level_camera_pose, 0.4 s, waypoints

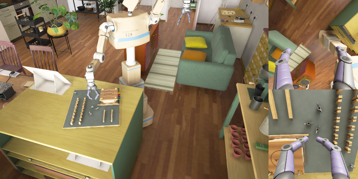R -397 1129 1275, 0 99 -16, -100 0 1, 21, tips 0 -22 146, 0 16 146. L 477 625 1811, 0 100 0, -89 0 -47, 126, tips 0 75 146, 0 -74 147. Base. Camera 1241, -1 63 78, 100 1 0
R401782569500599484400500501021t500500500i500500500 L619656703500600500411500453126t500500500i500500500 B500500500

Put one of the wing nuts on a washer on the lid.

R398791567483596475416499554014t500505499i500497499
